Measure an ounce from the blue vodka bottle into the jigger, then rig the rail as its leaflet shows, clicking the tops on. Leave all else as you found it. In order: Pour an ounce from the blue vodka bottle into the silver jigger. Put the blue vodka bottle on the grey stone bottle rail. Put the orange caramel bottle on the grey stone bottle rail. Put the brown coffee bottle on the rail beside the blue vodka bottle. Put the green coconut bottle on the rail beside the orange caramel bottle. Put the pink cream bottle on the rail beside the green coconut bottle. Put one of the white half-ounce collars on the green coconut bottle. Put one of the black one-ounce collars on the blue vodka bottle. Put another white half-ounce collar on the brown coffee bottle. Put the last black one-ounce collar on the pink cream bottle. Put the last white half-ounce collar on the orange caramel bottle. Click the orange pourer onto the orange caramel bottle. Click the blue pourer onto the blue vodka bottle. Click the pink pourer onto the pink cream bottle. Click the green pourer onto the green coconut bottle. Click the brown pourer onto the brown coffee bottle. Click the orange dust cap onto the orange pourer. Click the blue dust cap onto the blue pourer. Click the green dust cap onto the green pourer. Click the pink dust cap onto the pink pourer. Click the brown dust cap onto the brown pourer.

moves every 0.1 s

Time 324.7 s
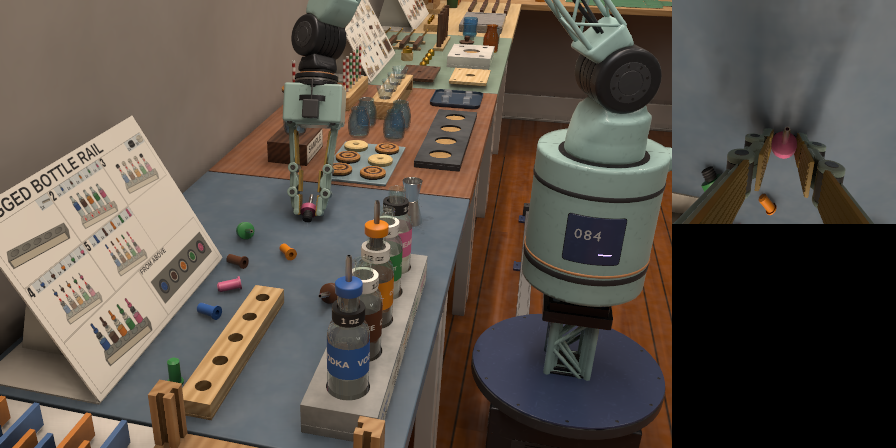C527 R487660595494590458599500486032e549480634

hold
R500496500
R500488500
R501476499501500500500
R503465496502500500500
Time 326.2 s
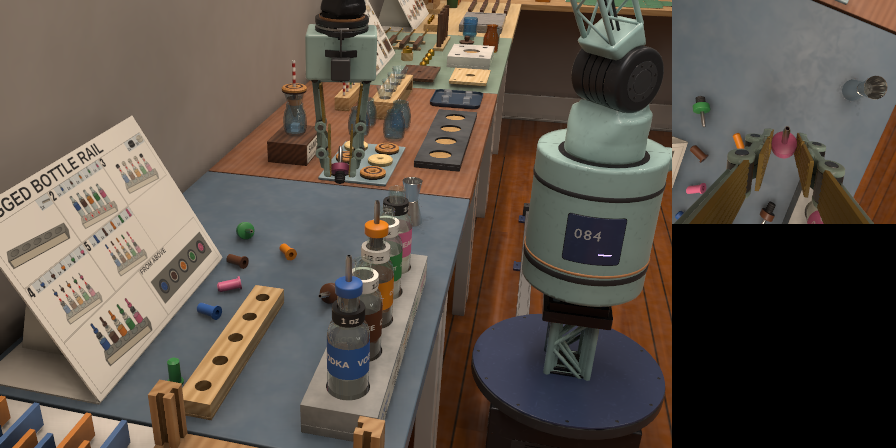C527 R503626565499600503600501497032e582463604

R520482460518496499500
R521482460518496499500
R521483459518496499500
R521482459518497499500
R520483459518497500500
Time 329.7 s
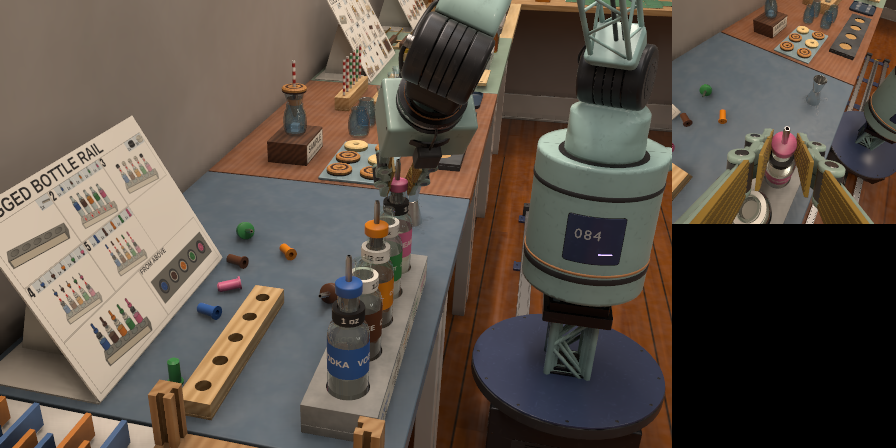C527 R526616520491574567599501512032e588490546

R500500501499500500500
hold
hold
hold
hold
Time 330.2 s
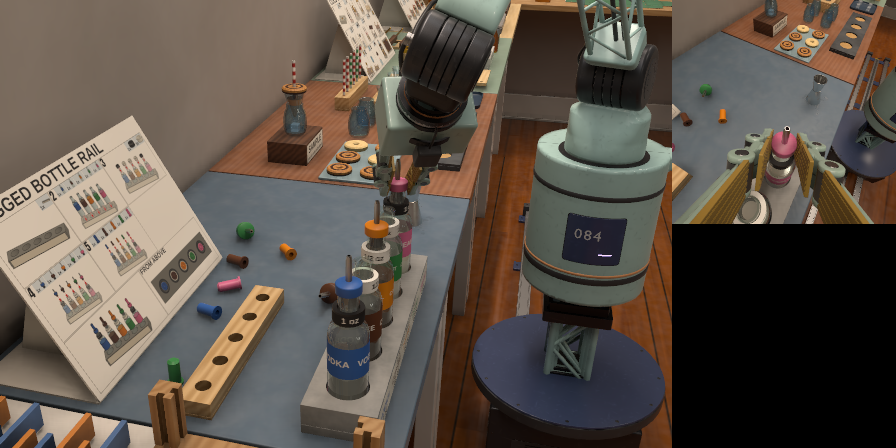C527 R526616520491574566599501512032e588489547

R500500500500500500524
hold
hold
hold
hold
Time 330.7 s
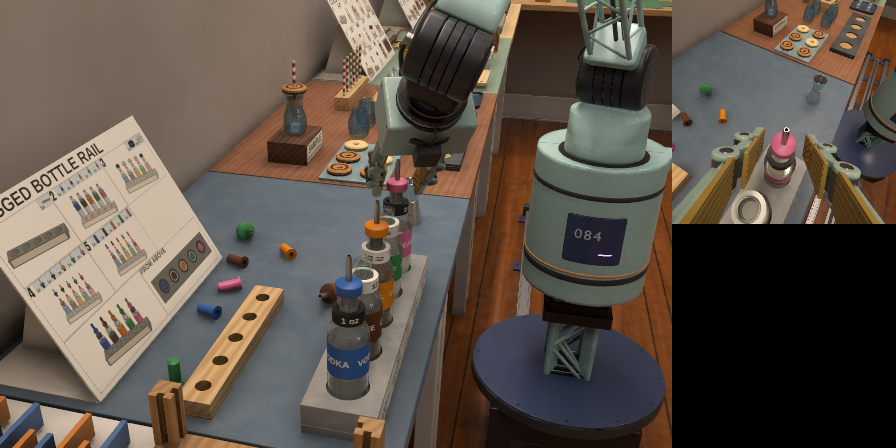C527 R526616520491574566599501512056e588489547

hold
hold
R501494496
R501485492
R502475487
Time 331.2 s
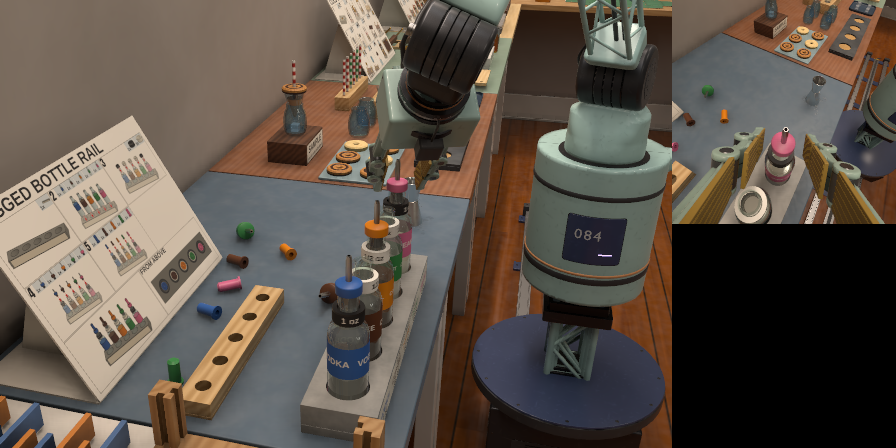C527 R526613519491574566599501512056e589489547

R502468484
R502462484
R501459488
R492465500500499500500
R481475512500498500500
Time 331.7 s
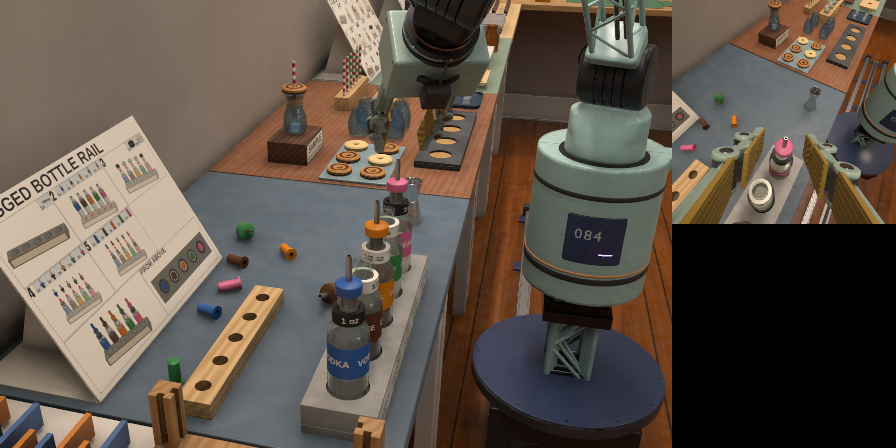C527 R526594512490575565599501513056e593485549

R470495522499496499500
R465515526499495499500
R462527528499495500500
R461530527499494501500
R462530527498494501500
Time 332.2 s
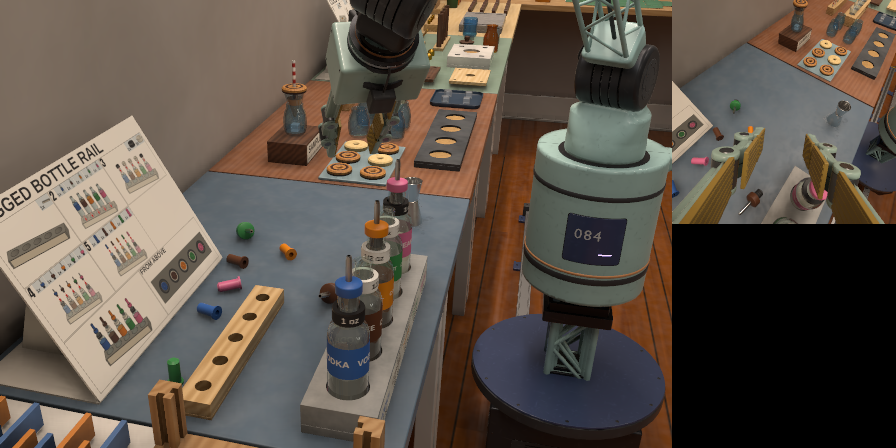C527 R508601526487577563598499521056e584485556

R462531528497494501500
R462531527497494501500
R463530527497493500500
R462531527497493500500
R462531528497493501500
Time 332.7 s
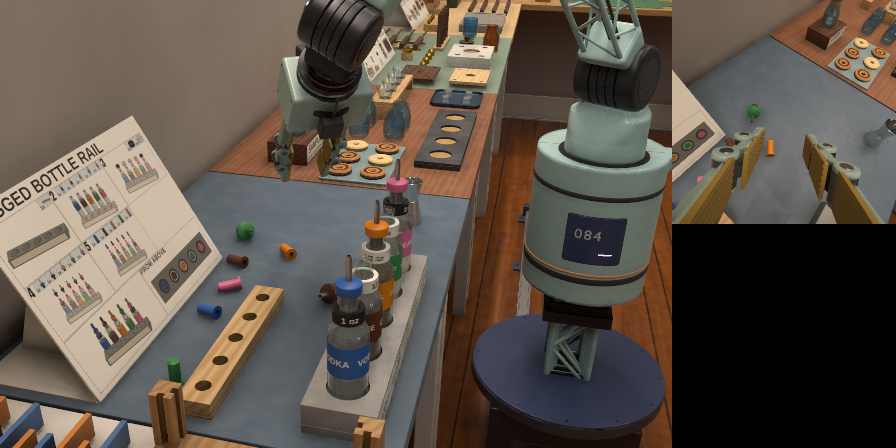C527 R486619542482579558595499531056e573488562

R462531527497493501500
R463531527497494501500
R464532526497494501500
R466532525497494501500
R472535521498495501500
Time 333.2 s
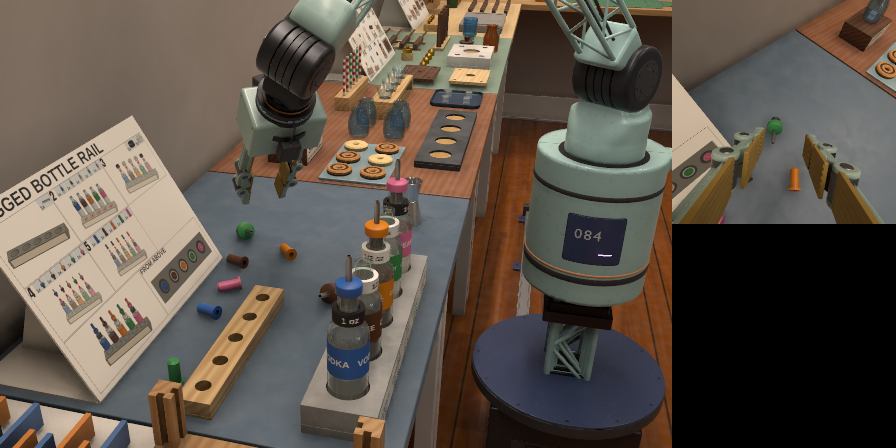C527 R467635555478581554592499539056e560494567

R478538516498496501500
R487533511
R494523509
R498512504
R499504501
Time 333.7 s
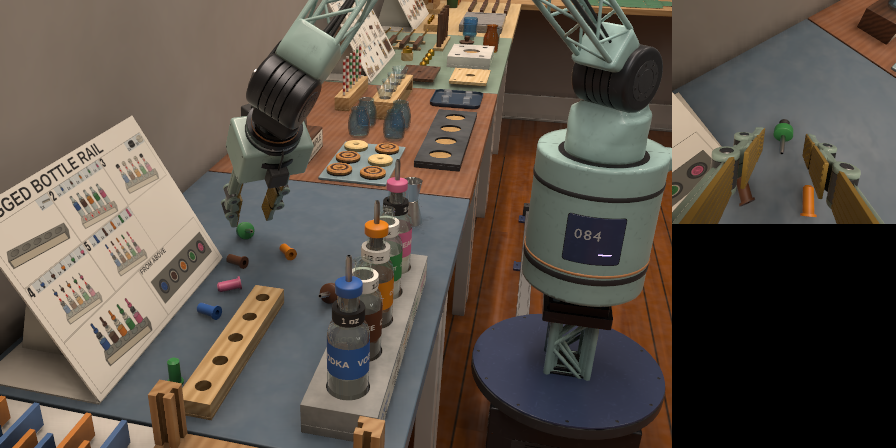C527 R462648560476582552591500541056e552500568

hold
hold
R499505503
R497510506
R495515510
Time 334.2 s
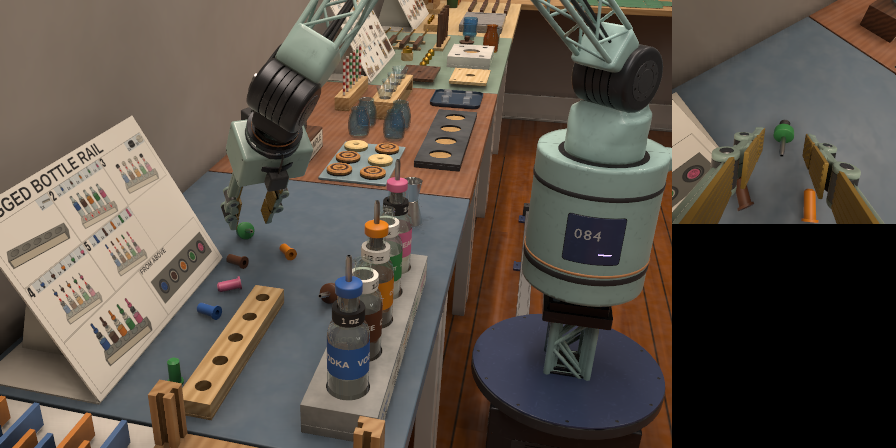C527 R461651562476582552591500542056e552500568

R495517512
R494518512
R494517511
R496514509
R497511507
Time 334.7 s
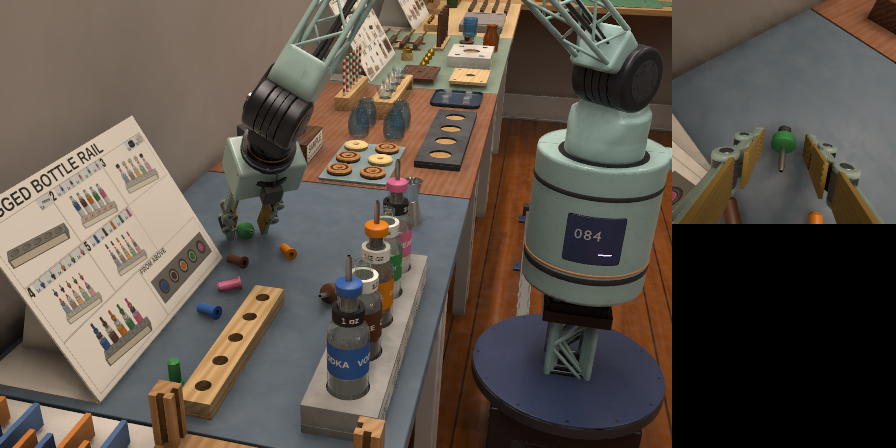C527 R458659568476582552591500541056e546505569

R498507504
hold
hold
hold
R500500500500500500465
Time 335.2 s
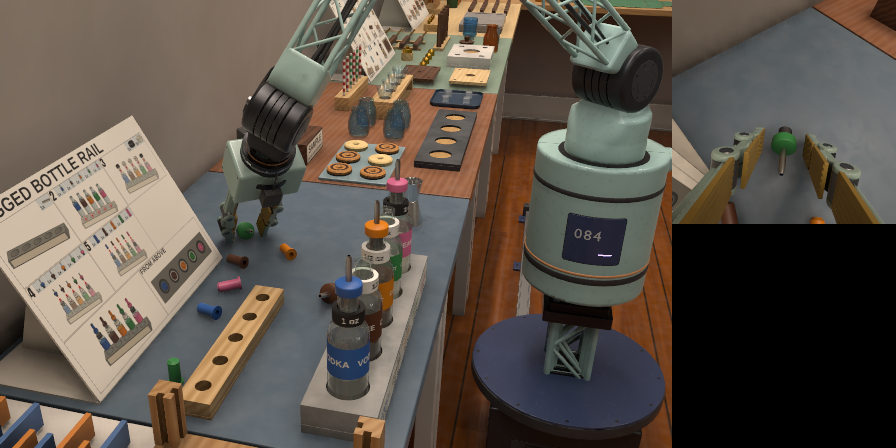C527 R458660568476582552591500542056e546505570

hold
hold
hold
hold
hold
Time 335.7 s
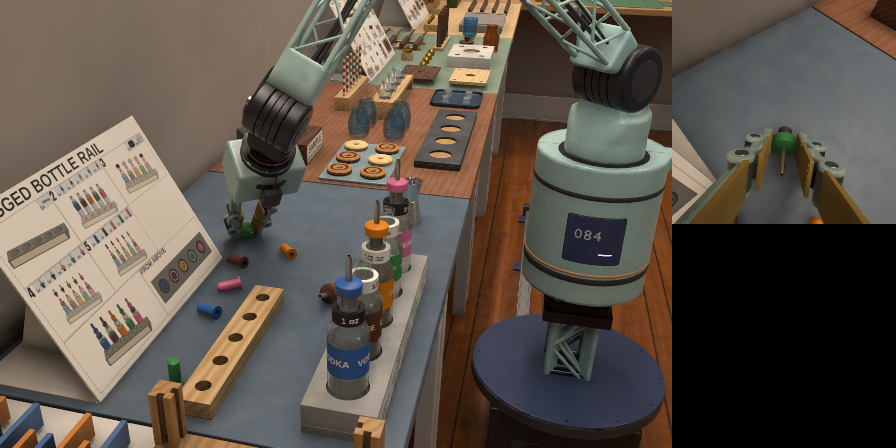C527 R458660568476582552591500542032e546505570

R500498500
R500492500
R502484498499500500500
R511477489495502498500
R521473480490505495500
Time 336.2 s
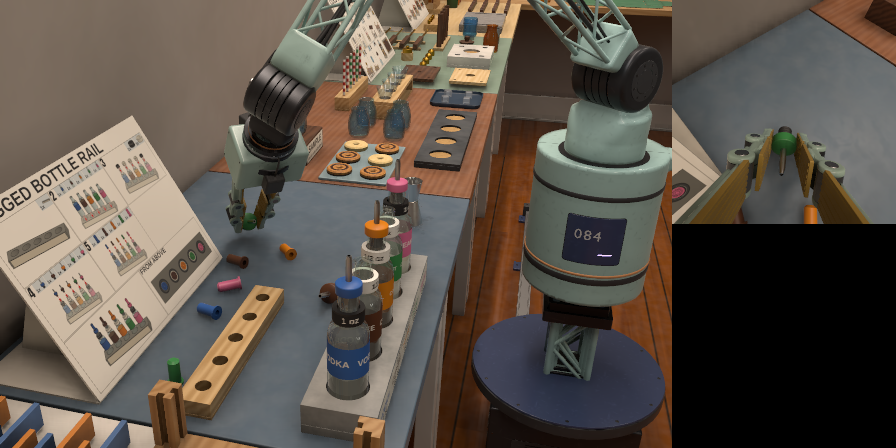C527 R461653565477584549592501540032e549501571

R528471472486507493500
R530471469484508493500
R531470468483508493500
R532470468482508492500
R532470468482508492500
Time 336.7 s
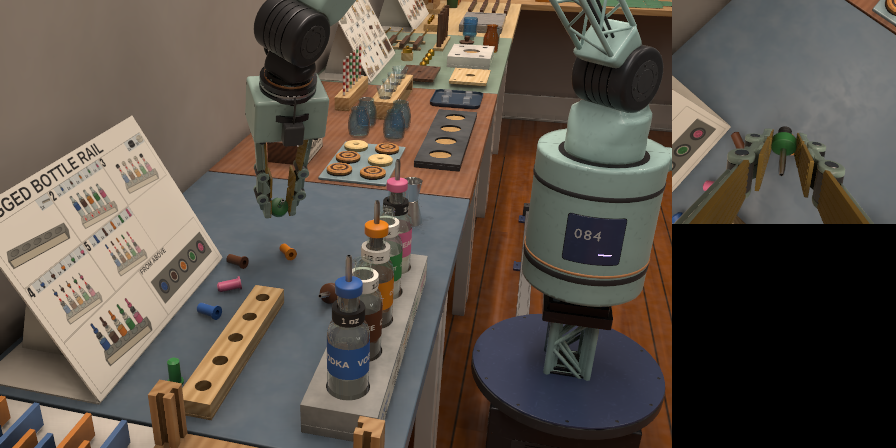C527 R477637549491596526596502528032e561486579

R531470468482508493500
R531470468481508494500
R531470468481508494500
R531470468481508495500
R531470468481507495500
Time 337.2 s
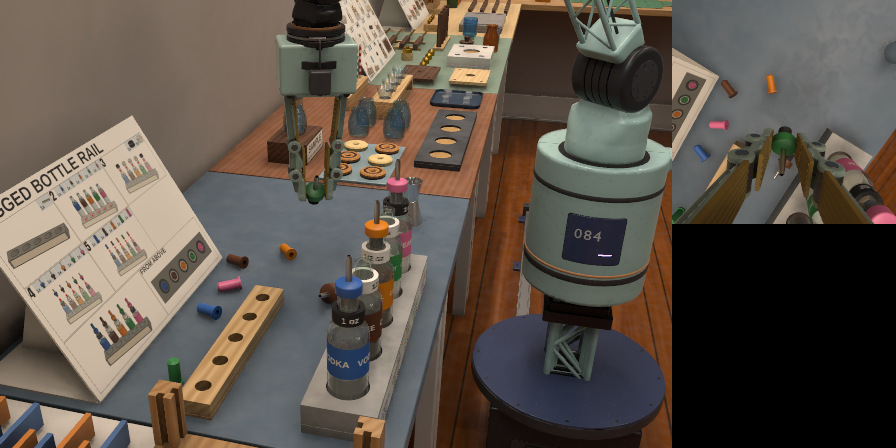C527 R492623534498600500599502515032e574472589

R531470468481507496500
R531469468481507496500
R531469468481507497500
R531470468481507498500
R531471467480508499500
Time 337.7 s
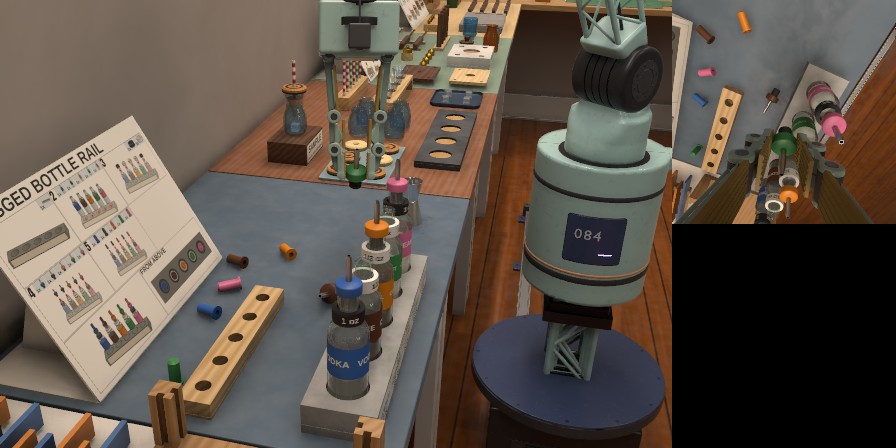C527 R510606515498594466600502499032e590461599

R530474468481507499500
R526488473484505499500
R520505479487504499500
R510516489
R503516497
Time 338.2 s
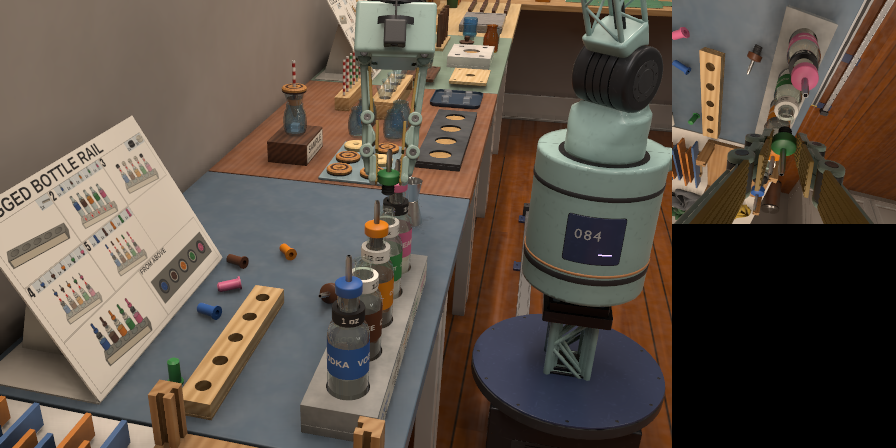C527 R521605505495585448600501491032e598457602

R499511500499500499500
hold
hold
hold
hold
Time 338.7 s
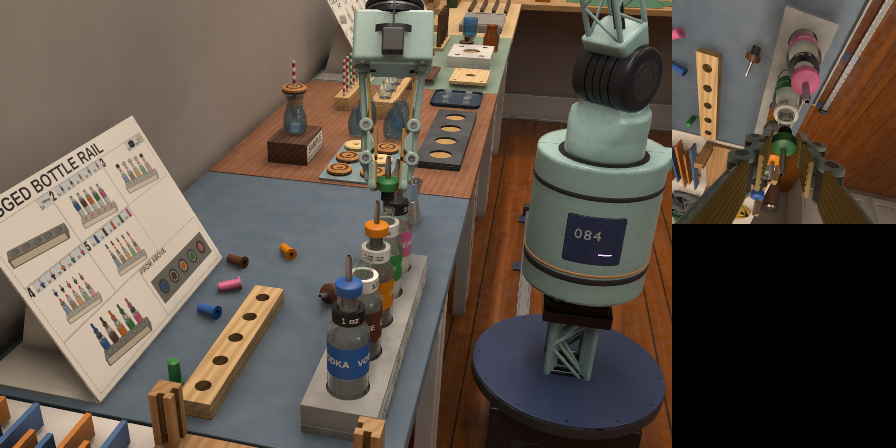C527 R520607505495585447600500491032e596458602

R500502500
R500505500
R500506499
R500506499
R500505500
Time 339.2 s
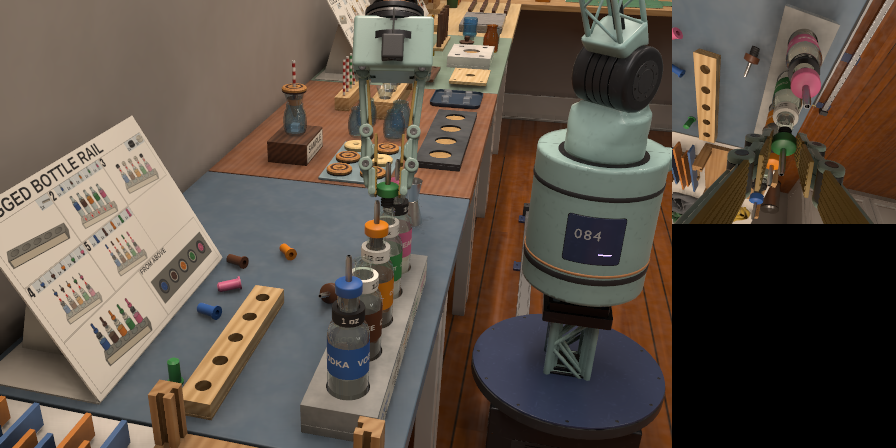C527 R520609505495585447600500491032e595459601

R499506500
R499505500
R500506500
R501506500
R500506500
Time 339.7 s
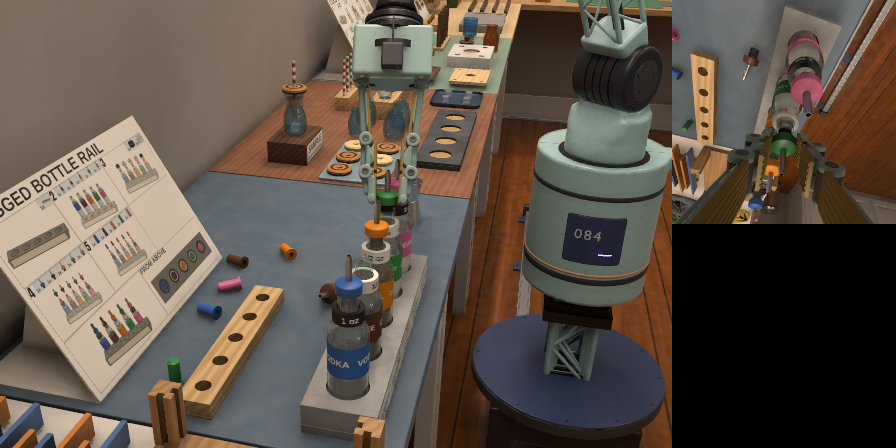C527 R520613505495585447600500491032e594460599

R500506500
R500506500
R500506500
R500506500
R500505501
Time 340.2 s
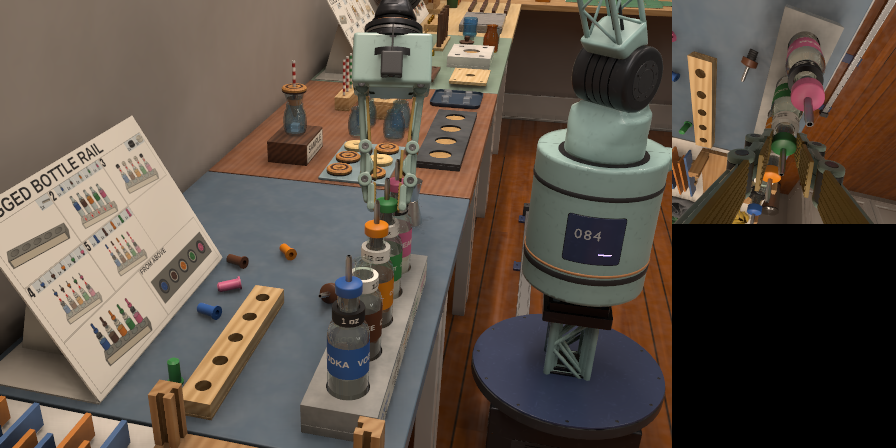C527 R520616505495585447600500491032e592461598

R500506501
R500508500
R500500500500500500500
hold
hold
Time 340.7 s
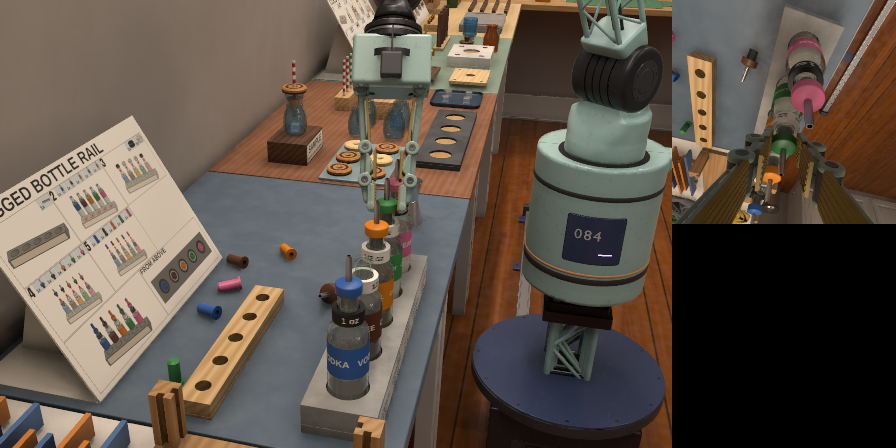C527 R520616505495584447600500491032e592461598

hold
hold
hold
R500500500501500500522
hold
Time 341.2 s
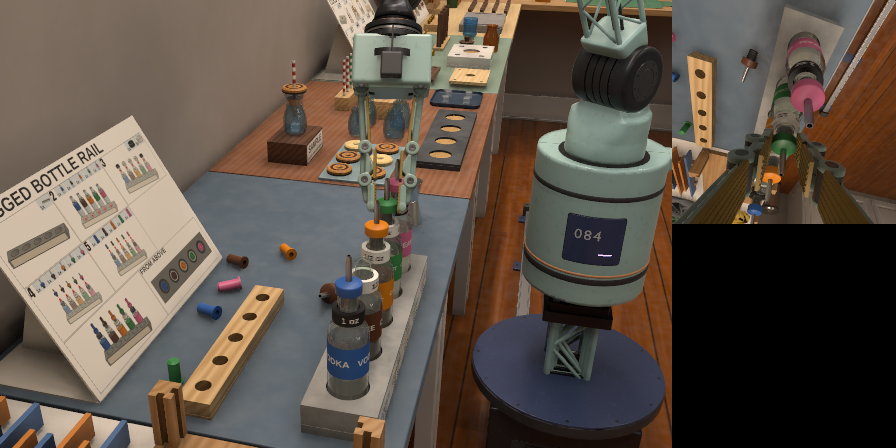C527 R520616505495585447600500491032e592461598

hold
hold
R500499500
R500493503
R501485506
